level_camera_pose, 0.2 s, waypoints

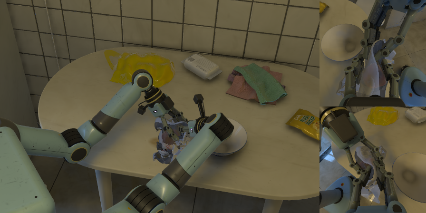R 92 1051 1030, -40 67 63, 90 14 42, 2. L 81 1083 1038, 57 74 -35, -51 -1 -86, 48. Camera 1234, 1 68 73, 100 -1 0
R523763508460567563590514542002 L520771509557574465449499414048

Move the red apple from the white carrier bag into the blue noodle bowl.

R523762508460566563590514542002 L520771509557574465449499414039
